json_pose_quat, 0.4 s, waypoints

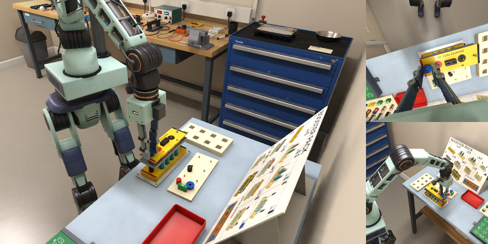R 542 -21 965, 1 0 -100, -28 96 0, 24. Base. Camera 1076 -355 1488, -63 54 -56, 64 77 3
{"arm": {"position": [0.542, -0.021, 0.965], "rotation": [0.004, -0.144, 0.990, 0.001], "gripper": 0.024}, "base": [0.000, 0.000, 0.000]}

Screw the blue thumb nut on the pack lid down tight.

{"arm": {"rotation": [0.004, 0.321, 0.947, -0.001], "gripper": 0.015}}
